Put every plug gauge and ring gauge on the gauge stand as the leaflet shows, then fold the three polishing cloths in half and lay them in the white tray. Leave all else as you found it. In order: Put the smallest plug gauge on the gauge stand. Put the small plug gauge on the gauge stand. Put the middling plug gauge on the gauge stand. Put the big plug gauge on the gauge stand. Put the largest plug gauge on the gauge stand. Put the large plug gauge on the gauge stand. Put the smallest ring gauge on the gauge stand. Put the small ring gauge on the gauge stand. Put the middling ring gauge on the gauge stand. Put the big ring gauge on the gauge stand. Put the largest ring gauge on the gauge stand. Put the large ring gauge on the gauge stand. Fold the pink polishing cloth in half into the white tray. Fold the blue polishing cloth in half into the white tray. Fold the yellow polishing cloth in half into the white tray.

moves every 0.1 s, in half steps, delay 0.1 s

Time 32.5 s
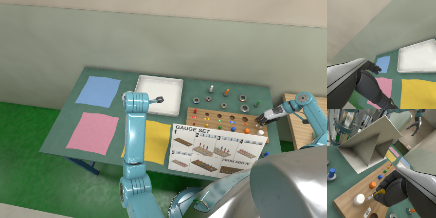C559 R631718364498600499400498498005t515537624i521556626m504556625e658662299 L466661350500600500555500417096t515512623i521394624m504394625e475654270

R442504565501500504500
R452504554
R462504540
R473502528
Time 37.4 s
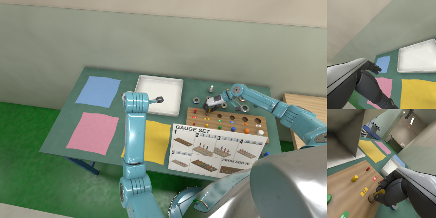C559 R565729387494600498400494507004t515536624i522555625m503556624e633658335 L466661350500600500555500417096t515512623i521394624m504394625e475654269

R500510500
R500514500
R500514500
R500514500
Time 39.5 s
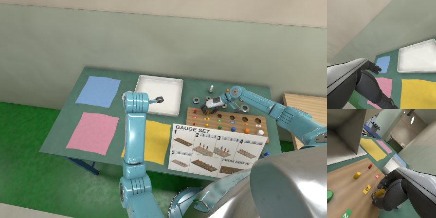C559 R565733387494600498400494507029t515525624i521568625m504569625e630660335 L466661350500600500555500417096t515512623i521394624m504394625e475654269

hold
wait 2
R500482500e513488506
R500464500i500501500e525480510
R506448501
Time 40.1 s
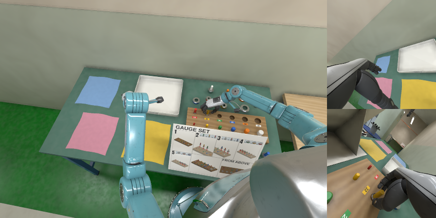C559 R565729387494600499400494508030t515524624i521569625m504570625e633658336 L466661350500600500555500417096t515512623i521394624m504394625e475654269

R514444502498502500500
R531460508498512500500
R549480511500524500500
R569494514500532500500
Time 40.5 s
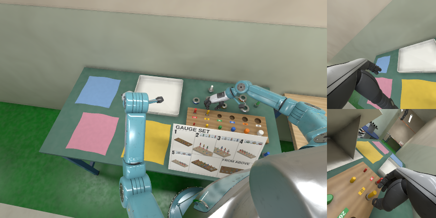C559 R571721388494600499402494516030t515524624i521569625m504570625e642653335 L466661350500600500555500417096t515512623i521394624m504394625e475654270

R580500516500534500500
R586502519500536500500
R586502519500536500500
R586502519502536498500
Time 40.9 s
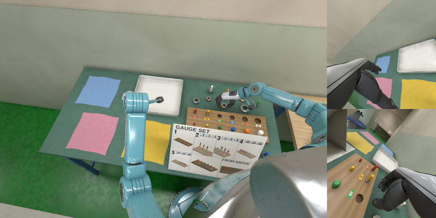C559 R589721392494600500409494541030t515524624i521569625m504570625e653647331 L466661350500600500555500417096t515512623i521394624m504394625e475654270

R586502519502536498500
R586502519500536500500
R586502519500538500500
R586502519500536498500
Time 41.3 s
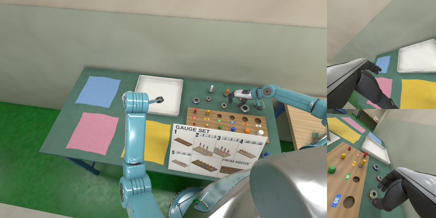C559 R608721396494600503424494564030t515524624i521569625m504570625e661640327 L466661350500600500555500417096t515512623i521394624m504394625e475654270

R584502519500536498500
R586502519500536498500
R586504519500536498500e514466500
R586502519502536498500
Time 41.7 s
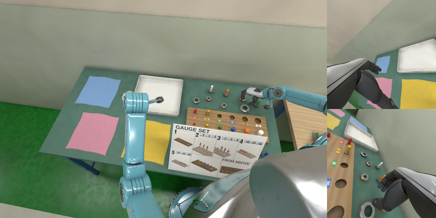C559 R626722400496600504443495582030t515524624i521569625m504570625e665633326 L466661350500600500555500417096t515512623i521394624m504394625e475654270

R586502519502536498500
R580504516500534500500
R571506515500530500500
R555510512500524498500
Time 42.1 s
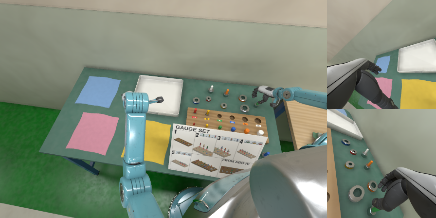C559 R643722404497600505465494594030t515524624i521569625m504570625e667630326 L466661350500600500555500417096t515512623i521394624m504394625e475654270

R537518511500518498500
R523530506
R514540502
R506544501
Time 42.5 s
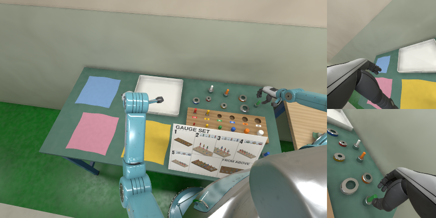C559 R648728405498600505473495596030t515524624i521569625m504570625e665637325 L466661350500600500555500417096t515512623i521394624m504394625e475654270

R502542500
R500534500
R500524500
R500512500
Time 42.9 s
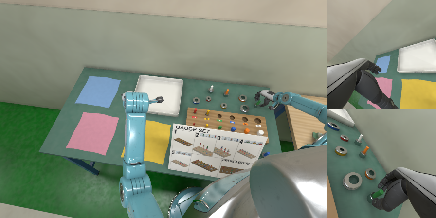C559 R648735405498600505473495596030t515524624i521569625m504570625e661646323 L466661350500600500555500417096t515512623i521394624m504394625e475654270

R500504500
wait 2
Rt500502500i500499500m500498500
Rt500505500i500497500m500496500
Rm500496500
Rt500504500i500497500m500495500
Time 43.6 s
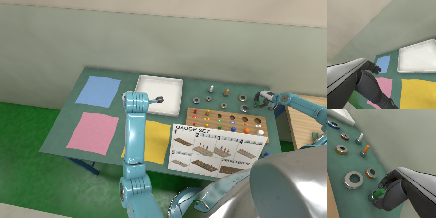C559 R648736405499600505473494596025t515527624i521568625m504567625e660646323 L466661350500600500555500417096t515512623i521394624m504394625e475654270

Rt500504500i500497500m500495500
Ri500497500m500495500
Rt500503500i500497500m500495500
Rt500504500i500497500m500495500
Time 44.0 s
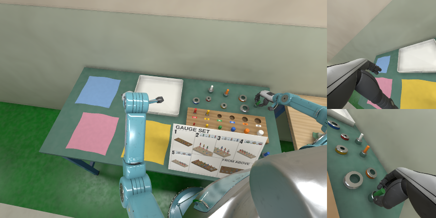C559 R648736405499600505473494596016t515531624i521564625m504561625e660646323 L466661350500600500555500417096t515512623i521394624m504394625e475654270

Ri500497500m500495500
Rt500504500i500496500m500495500
Rt500504500m500497500
Rt500499500i500496501m500501500
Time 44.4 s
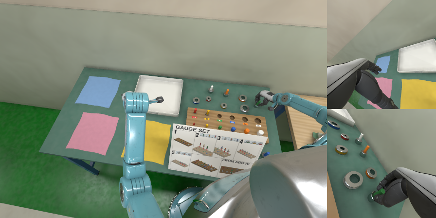C559 R649736405499600505473494596008t515535624i521560625m504557626e660646323 L466661350500600500555500417096t515512623i521394624m504394625e475654270

Rt500501499i500500501m500499499
Rt500506498i500497499m500496498
Rt501513496i499494497m500494498
Rt501512497
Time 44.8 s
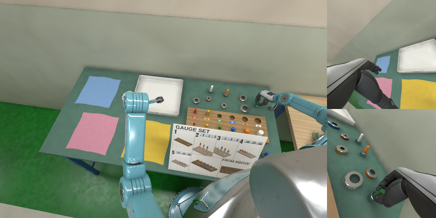C559 R649736405499600505473494596007t515536624i521559626m504556625e660646323 L466661350500600500555500417096t515512623i521394624m504394625e475654270

hold
hold
Rt500509497
hold
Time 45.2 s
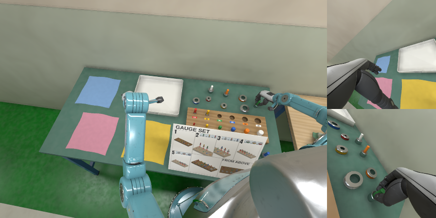C559 R648736405499600505473494596005t516537624i521559625m504555625e660646323 L466661350500600500555500417096t515512623i521394624m504394625e475654270

hold
R500482500
R500462500
R498446500t500510496i500493497
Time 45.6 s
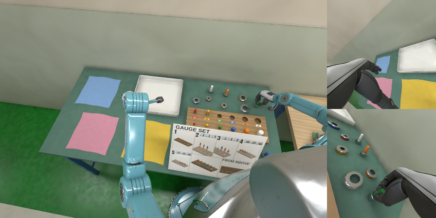C559 R649735405499600505473494596005t516537624i521559625m504555625e661645323 L466661350500600500555500417096t515512623i521394624m504394625e475654270

R492440497e524416523
R479450492500492500500t500511496i500492497e517428519
R461466489500482502500t501513496i499491497m501495498
R442484482500474502500
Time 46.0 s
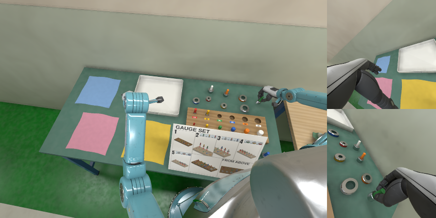C559 R647724405499600506471494595005t515537624i521559625m504555625e666630327 L466661350500600500555500417096t515512623i521394624m504394625e475654270

R431490478500466500500
R423496474500464500500
R419500474500464502500
R419500475500464502500
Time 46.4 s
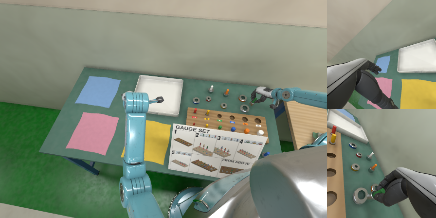C559 R631721399497600505447494585005t516537624i521559625m504555626e667631326 L466661350500600500555500417096t515512623i521394624m504394625e475654270

R421498474500464500500
R421498474500464500500
R421500474500464500500
R421500476500462502500
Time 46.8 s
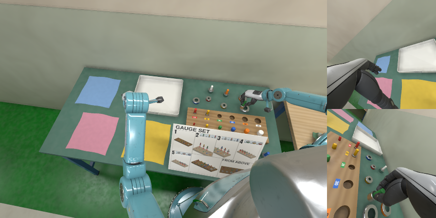C559 R614721394496600504427494568005t516537624i521559625m504555626e664636325 L466661350500600500555500417096t515512623i521394624m504394625e475654270

R423498476500464502500
R423498474500464502500
R423500474500464500500
R427500477500466500500e469526517
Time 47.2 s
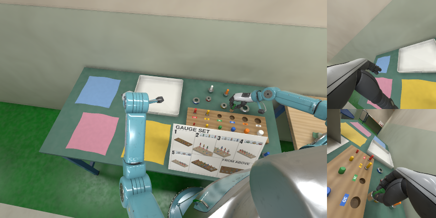C559 R598721389494600503411494545005t516537624i521559625m504555626e659644327 L466661350500600500555500417096t515512623i521394624m504394625e475654270

R435502478500470500500
R452510483500478500500
R468520488500486502500
R485524495500492502500
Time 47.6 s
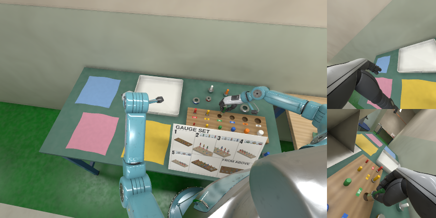C559 R585723385494600502404494527005t516537624i521559625m504555626e653649329 L466661350500600500555500417096t515512623i521394624m504394625e475654270

R496522499
R500514500
hold
hold
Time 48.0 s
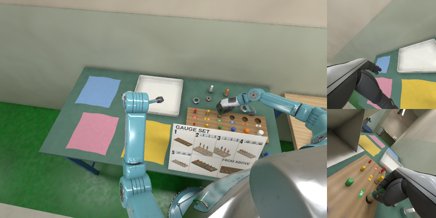C559 R584727384493600502403493525005t516537624i521559625m504555626e651652329 L466661350500600500555500417096t515512623i521394624m504394625e475654270

hold
R502500498506500499500
R503502496511500498500
R502504498
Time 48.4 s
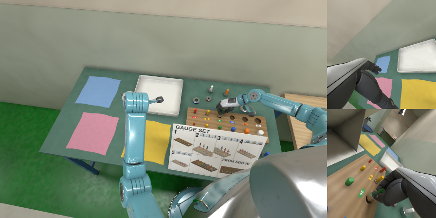C559 R584727384494600506403493525005t516537624i521559625m504555626e652651328 L466661350500600500555500417096t515512623i521394624m504394625e475654270

R500506500t500513495
R500508500
R500510500
R500510500
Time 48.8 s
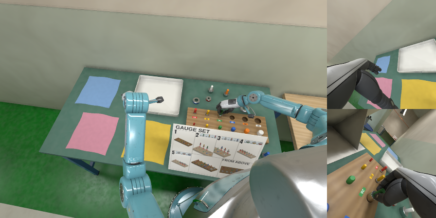C559 R584729384494600506403493524005t516537624i521559625m504555626e651652328 L466661350500600500555500417096t515512623i521394624m504394625e475654270

R500512500
R500514500
R500514500
R500510500
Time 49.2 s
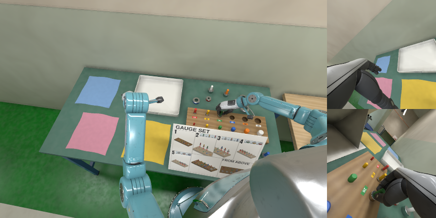C559 R584732384494600506403493525005t516537624i521559625m504555626e650654327 L466661350500600500555500417096t515512623i521394624m504394625e475654270

R500504500502500498500
R500502500
R500502500
R500502500
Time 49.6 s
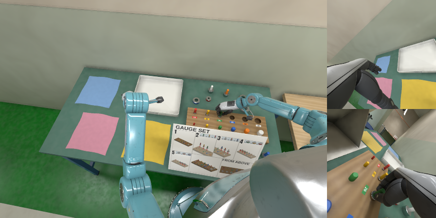C559 R584733384495600507403493524005t516537624i521559625m504555626e650654327 L466661350500600500555500417096t515512623i521394624m504394625e475654270

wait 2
Rt500506498i500495498m500497498
Rt500501500i500499500m500499500
Rt500499500i500501500m500501500
Rt500499500i500502500m500502500
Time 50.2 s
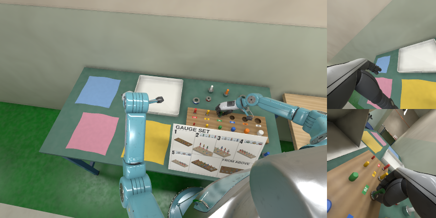C559 R584733384495600507403493524006t515536624i521560625m504556626e650654327 L466661350500600500555500417096t515512623i521394624m504394625e475654270

Rt500498500i500502500m500503500
Rt500497500i500503500m500503500
Rt500491500i500509500m500512499
Rt500491500i500509500m500512499
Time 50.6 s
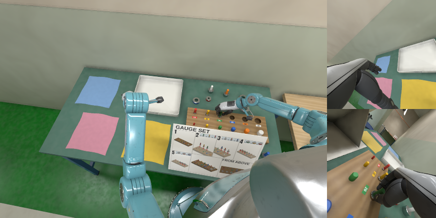C559 R584733384495600507403493524012t515534624i521563625m504559626e650654327 L466661350500600500555500417096t515512623i521394624m504394625e475654270

Rt500492500i500506500m500509500
Ri500501500m500503500
hold
hold
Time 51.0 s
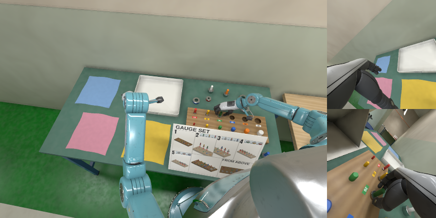C559 R584733384495600507403493524030t515525624i521570625m504570625e650654327 L466661350500600500555500417096t515512623i521394624m504394625e475654270

hold
hold
R500482500
R502462500
R506446499
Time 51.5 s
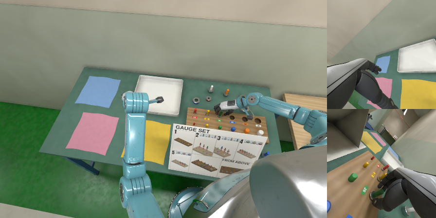C559 R584729384495600507403493524030t515524624i521570625m504570625e652652328 L466661350500600500555500417096t515512623i521394624m504394625e475654270

R515444495
R543460487498500502500
R568480482
R588494475498500502500
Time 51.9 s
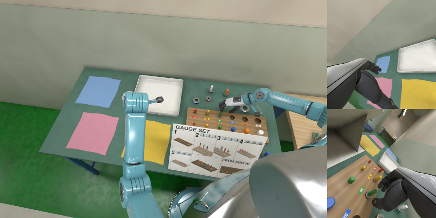C559 R593721382494600507403493525030t515524624i521570625m504570625e660642326 L466661350500600500555500417096t515512623i521394624m504394625e475654270

R596498472496500501500
R599500471
R597502468496500499500
R595504458496500499500
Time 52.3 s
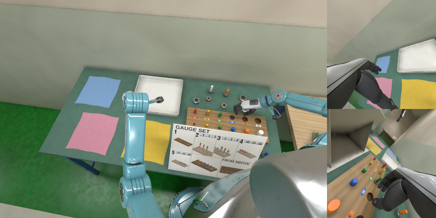C559 R613720375494600504403493525030t515524624i521570625m504570625e669634319 L466661350500600500555500417096t515512623i521394624m504394625e475654270

R590504449
R581504435498500500500
R570502425
R554502412498500500500e522516396
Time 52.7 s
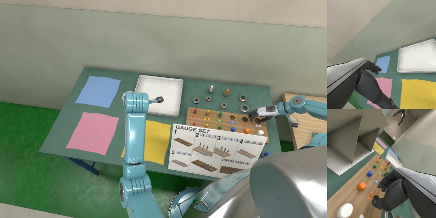C559 R630721362493600503403493525030t515524624i521570625m504570625e676632305 L466661350500600500555500417096t515512623i521394624m504394625e475654270

R537504405e511530382
R522506398e499532378
R512504399e487532378
R505504401e477530380
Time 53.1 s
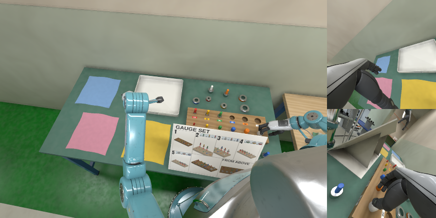C559 R636721344493600503403493525030t515524624i521570625m504570625e677636285 L466661350500600500555500417096t515512623i521394624m504394625e475653269

R504506409e465532390
R503512425e463528412
R502520443e464526437
R500530465e466534463
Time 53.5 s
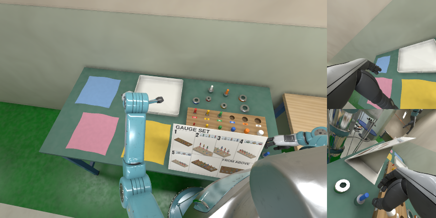C559 R637724325493600503403493525030t515524624i521570625m504570625e669644259 L466661349500600500555500417096t515512623i521394624m504394625e475654270

R499540482e467540482
R499544494e476536500
R500544498
R500536500
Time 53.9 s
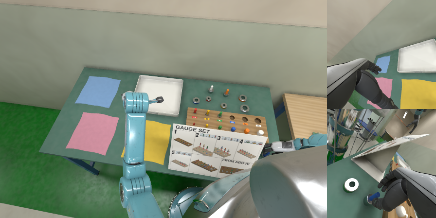C559 R637732322493600503403493525030t515524624i521570625m504570625e664650257 L466661350500600500555500417096t515512623i521394624m504394625e475654270

R500524500
R500512500
hold
hold
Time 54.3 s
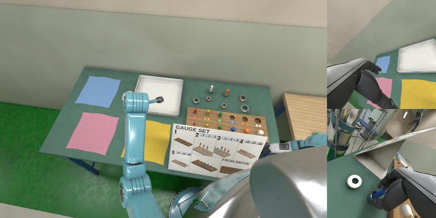C559 R637736322493600503403493525030t515524624i521570625m504570625e663653258 L466661350500600500555500417096t515512623i521394624m504394625e475654270

hold
Rt500505500i500496500m500496500
hold
Ri500496500m500496500
Rt500504500i500496500m500496500
Rt500503500i500496500m500496500
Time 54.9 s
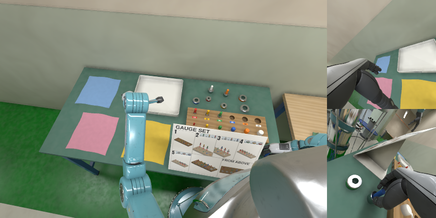C559 R637736322493600503403493525022t515529624i521566625m504566625e663653258 L466661350500600500555500417096t515512623i521394624m504394625e475654270

Rt500503500i500496500m500496500
Rt500503500i500496500m500496500
Rt500503500i500496500m500496500
Rt500503500i500495500m500496500
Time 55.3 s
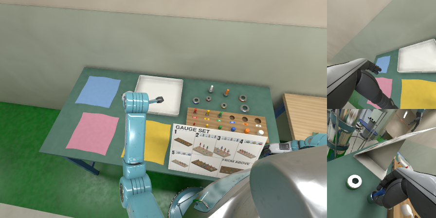C559 R637736322493600503403493525013t516533624i521560625m504560625e663653258 L466661350500600500555500417096t515512623i521394624m504394625e475654270

Rt499504500i500495500m500495500
Ri500495500m500495500
Rt500502499i500498499m500500499
Rt501508498i499496498m500499499
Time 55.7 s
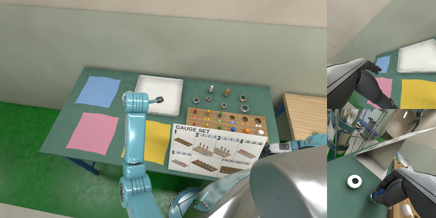C559 R637736322493600503403493525007t515534625i521556626m504557626e663653258 L466661350500600500555500417096t515512623i521394624m504394625e475654270

Rt501514495i499493497m500497498
Rt502515495i499491497m500495498
Rt501510497i500493498
Rm501495498
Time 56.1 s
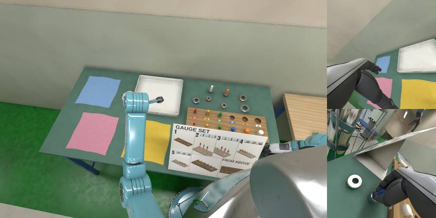C559 R637736322493600503403493525004t516537624i521556625m503557625e663653258 L466661350500600500555500417096t515512623i521394624m504394625e475654270

hold
hold
R500484500
R500464500
